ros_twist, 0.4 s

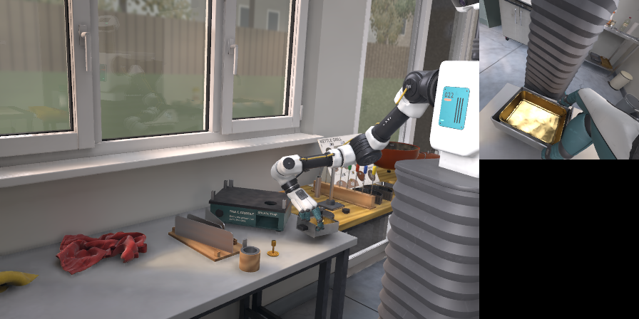R 223 -430 830, -27 -8 -96, -27 96 0, 81, tips 15 -2 125, 23 96 127, 6 92 125, -9 41 58, -21 40 53. Base. Camera 992 869 1394, -34 -92 -22, -94 33 4

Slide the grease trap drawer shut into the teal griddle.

twist: {linear: {x: -0.031, y: -0.015, z: 0.110}, angular: {x: 0.04, y: -0.16, z: 0.28}}
gripper: {position: 0.067}
thumb: {thumb_x: 0.000, thumb_y: 0.000, thumb_z: 0.000}
index: {index_x: 0.000, index_y: 0.000, index_z: 0.000}
middle: {middle_x: 0.000, middle_y: 0.000, middle_z: 0.000}
ring: {ring_x: -0.001, ring_y: 0.003, ring_z: -0.002}
little: {little_x: -0.001, little_y: 0.002, little_z: -0.003}
cmd_vel: {linear: {x: 0.000, y: 0.000}, angular: {z: 0.000}}
